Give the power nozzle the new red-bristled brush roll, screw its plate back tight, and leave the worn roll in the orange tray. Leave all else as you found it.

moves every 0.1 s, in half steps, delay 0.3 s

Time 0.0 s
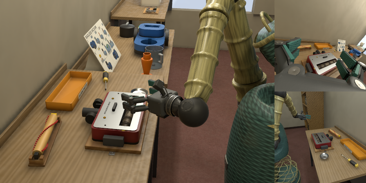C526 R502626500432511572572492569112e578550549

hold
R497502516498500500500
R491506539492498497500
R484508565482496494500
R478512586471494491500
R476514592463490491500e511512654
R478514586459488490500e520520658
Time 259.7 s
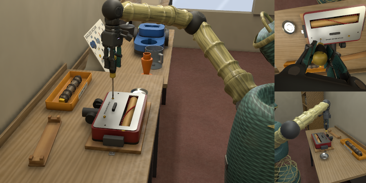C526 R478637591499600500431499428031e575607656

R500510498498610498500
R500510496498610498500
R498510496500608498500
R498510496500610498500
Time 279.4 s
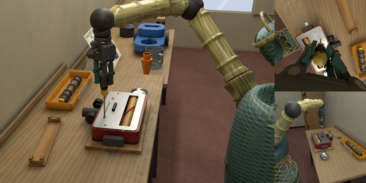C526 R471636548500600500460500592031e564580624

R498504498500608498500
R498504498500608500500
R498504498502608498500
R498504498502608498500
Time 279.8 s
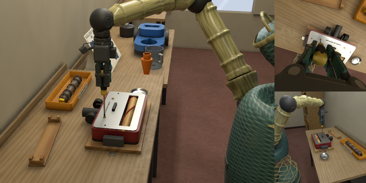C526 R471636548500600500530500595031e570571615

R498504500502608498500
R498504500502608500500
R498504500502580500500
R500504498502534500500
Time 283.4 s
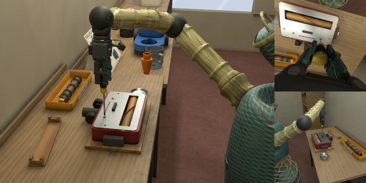C526 R470635549500600500496500400031e546608636

R502504500500546500500
R502504498502574498500
R502504498502596498500
R502504498500606498500
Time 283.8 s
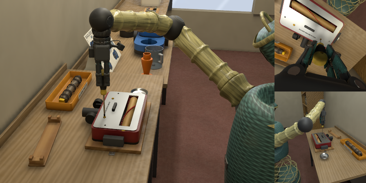C526 R471637549499600500495500400031e547609637

R502504498500608498500
R502504498500610498500
R502504498500610500500
R502504496500608500500
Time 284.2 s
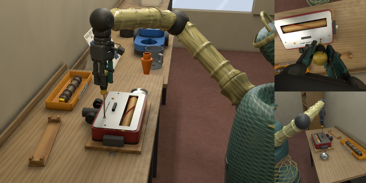C526 R471637549500600500421500439031e551601635

R500504496500608498500
R500504496500610498500
R500504496500610500500
R500504498500602500500
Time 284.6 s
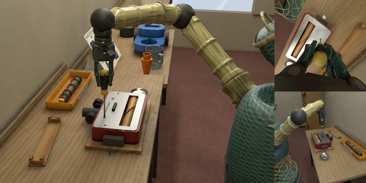C526 R471637548500600500400500505031e556593632

R498504498500596498500e514476483
R498504496500596498500e509482487
R498504498500600498500
R500504498500606500500
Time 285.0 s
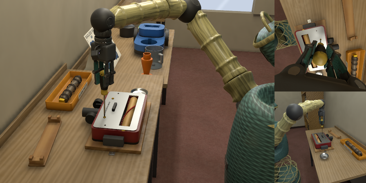C526 R471637548500600500439500579031e561586628

R500504496502608500500
R498504496502610498500
R496504498500608498500
R498504500500610498500
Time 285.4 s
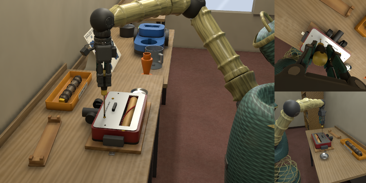C526 R471637548499600500503500600031e566578622

R498504500502610500500
R498504498502608498500
R498506500502608498500
R498506500502592500500
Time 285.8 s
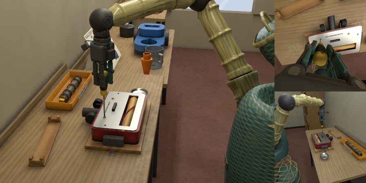C526 R471636548499600499575501566031e572568612

R500504500502550500500
hold
hold
hold
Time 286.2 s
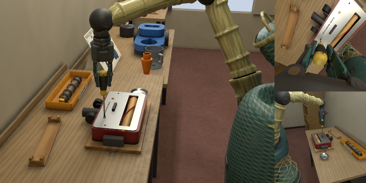C526 R471636548499600500600501510031e576561602

R500496500e495506508
R500488500502494498500e488516523
R500488500500462500500e478532546
R500494498500426500500e473540556
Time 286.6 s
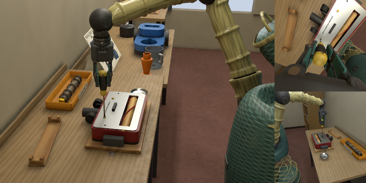C526 R471636548499600500600501509031e576561603

R500500500500406500500
R502500498500394500500
R504498498498390500500
R502498498498388500500
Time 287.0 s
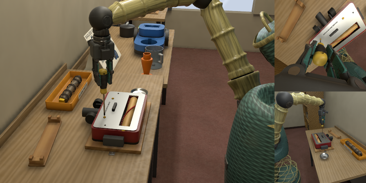C526 R470635548500600501585500553031e571569613

R502500500500386500500
R502500500500386500500
R502500500500394500500e478536524
R502500500500402500500e484526517
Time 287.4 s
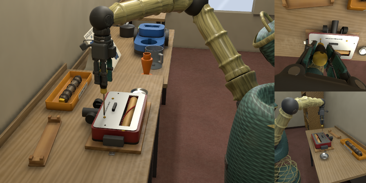C526 R471635548499600500516500599031e564579623

R502500498500408500500
R500500500500406500500
R500500502500398500500
R500500502500392500500
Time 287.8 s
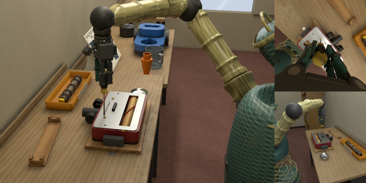C526 R471635548499600500444499583031e560586628

R500500500500390500500
R500500500500392498500
R500500502500392500500
R500500500500392500500
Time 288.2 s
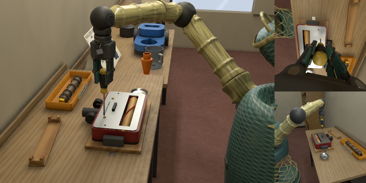C526 R471635548499600500402499517031e555595632

R498498500500392500500
R498500500500392500500
R498500500500392500500
R498500500500390500500
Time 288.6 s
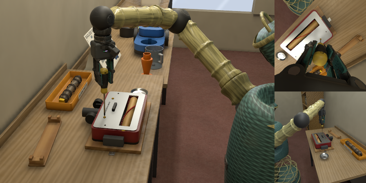C526 R471635549500600500420500440031e550603635

R498502498500390500500
R498506498500408500500
R498510500500452500500e484530505
R500512500500496500500e490524505
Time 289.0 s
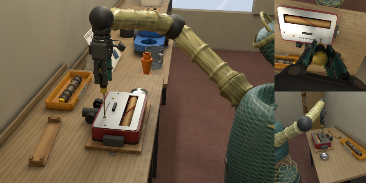C526 R470635549500600500498500400031e545610636

R502508500500534500500e500504502
R502504498502564500500
R502504498502588498500
R502504498502602498500
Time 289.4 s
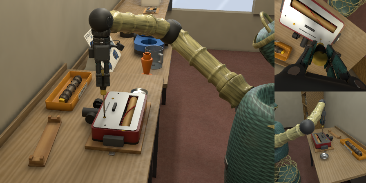C526 R470637549500600499499499400031e543614637

R502504498500608498500
R502504498500610500500
R502504498500610498500e519470494
R502504498500608498500
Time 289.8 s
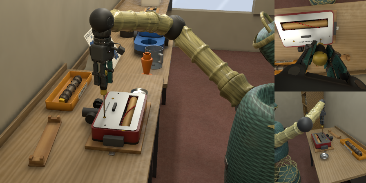C526 R471637549499600500434500425031e548607636

R500504498500608498500
R500504496500610500500
R500504496502608498500
R500504496502608498500e519466486
